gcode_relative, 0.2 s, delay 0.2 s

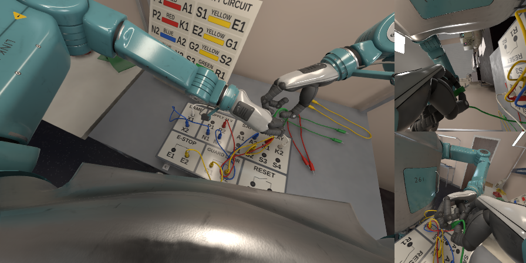R 338 -163 1064, -45 15 -88, 11 99 11, 6, tips 18 32 106, 18 62 108, 7 44 75. L 330 -175 1046, 27 -84 -46, 80 46 -38, 1, tips 18 -35 106, 19 -56 107, 6 -45 62. Base. Camera 125 9 1354, 44 6 -90, 14 -99 0

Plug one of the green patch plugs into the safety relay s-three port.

T1 G91 G1 X0.0 Y0.0 Z0.0 A0.0 B0.0 C0.0 S1.8
T1 M100 (thumb) 0.0 5.2 -0.1
T1 M100 (index) 1.4 -4.9 0.0
T2 G91 G1 X0.0 Y0.0 Z0.0 A0.0 B0.0 C0.0 S0.0
